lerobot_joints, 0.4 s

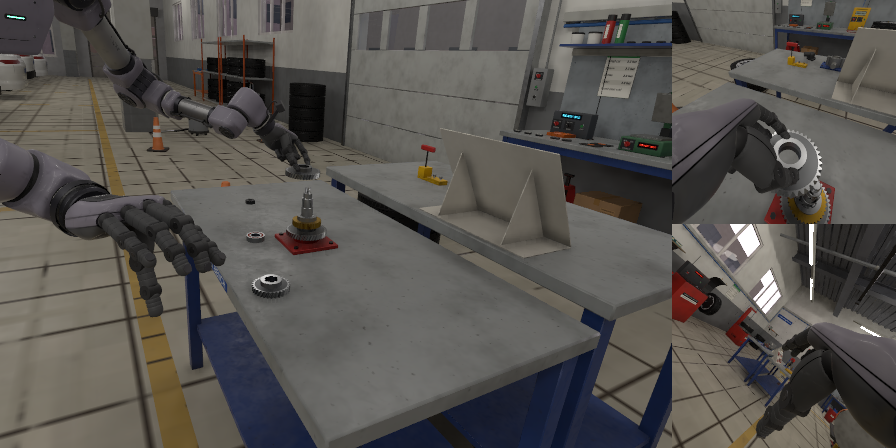R joints -8 2 120 145 36 -149, 536 -239 259, 66 -28 -70, 68 -19 71, 96, tips 15 -12 123, 26 105 124, 5 106 125, -16 106 122, -40 102 103. L joints -20 50 107 4 -61 125, 442 559 216, 56 -13 -82, -12 -99 8, 26, tips 13 -19 124, 23 -75 125, 5 -45 63, -12 -43 56, -28 -39 51. Torso joints 593. Base. Camera 767 -606 484, -17 92 -34, 98 20 7
{"right_j1.pos": -8.0, "right_j2.pos": 1.7, "right_j3.pos": 119.9, "right_j4.pos": 145.1, "right_j5.pos": 36.0, "right_j6.pos": -149.4, "right_grip.pos": 100, "right_thumb_x.pos": 15.0, "right_thumb_y.pos": -12.0, "right_thumb_z.pos": 123.1, "right_index_x.pos": 25.9, "right_index_y.pos": 105.4, "right_index_z.pos": 124.4, "right_middle_x.pos": 5.0, "right_middle_y.pos": 106.2, "right_middle_z.pos": 125.3, "right_ring_x.pos": -16.1, "right_ring_y.pos": 106.2, "right_ring_z.pos": 121.7, "right_little_x.pos": -39.7, "right_little_y.pos": 102.0, "right_little_z.pos": 103.2, "left_j1.pos": -20.1, "left_j2.pos": 50.3, "left_j3.pos": 107.4, "left_j4.pos": 3.6, "left_j5.pos": -60.9, "left_j6.pos": 124.8, "left_grip.pos": 27, "left_thumb_x.pos": 13.1, "left_thumb_y.pos": -19.2, "left_thumb_z.pos": 124.2, "left_index_x.pos": 23.0, "left_index_y.pos": -75.0, "left_index_z.pos": 125.4, "left_middle_x.pos": 5.0, "left_middle_y.pos": -45.0, "left_middle_z.pos": 62.6, "left_ring_x.pos": -11.7, "left_ring_y.pos": -42.5, "left_ring_z.pos": 55.9, "left_little_x.pos": -27.6, "left_little_y.pos": -39.4, "left_little_z.pos": 51.2, "t1.pos": 593.4, "forward.pos": 0.0, "left.pos": 0.0, "turn_left.pos": 0.0}

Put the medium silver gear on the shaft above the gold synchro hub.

{"right_j1.pos": -8.0, "right_j2.pos": 1.6, "right_j3.pos": 119.8, "right_j4.pos": 145.1, "right_j5.pos": 35.9, "right_j6.pos": -149.4, "right_grip.pos": 100, "right_thumb_x.pos": 15.0, "right_thumb_y.pos": -11.9, "right_thumb_z.pos": 123.1, "right_index_x.pos": 25.9, "right_index_y.pos": 105.4, "right_index_z.pos": 124.4, "right_middle_x.pos": 5.0, "right_middle_y.pos": 106.2, "right_middle_z.pos": 125.3, "right_ring_x.pos": -16.1, "right_ring_y.pos": 106.2, "right_ring_z.pos": 121.8, "right_little_x.pos": -39.7, "right_little_y.pos": 102.0, "right_little_z.pos": 103.2, "left_j1.pos": -11.9, "left_j2.pos": 38.9, "left_j3.pos": 107.0, "left_j4.pos": -0.4, "left_j5.pos": -64.5, "left_j6.pos": 112.6, "left_grip.pos": 11, "left_thumb_x.pos": 22.1, "left_thumb_y.pos": -53.2, "left_thumb_z.pos": 113.2, "left_index_x.pos": 20.0, "left_index_y.pos": -41.1, "left_index_z.pos": 113.3, "left_middle_x.pos": 5.0, "left_middle_y.pos": -45.0, "left_middle_z.pos": 62.7, "left_ring_x.pos": -11.5, "left_ring_y.pos": -41.7, "left_ring_z.pos": 56.3, "left_little_x.pos": -27.6, "left_little_y.pos": -40.4, "left_little_z.pos": 51.2, "t1.pos": 593.7, "forward.pos": 0.1, "left.pos": -0.1, "turn_left.pos": 0.0}
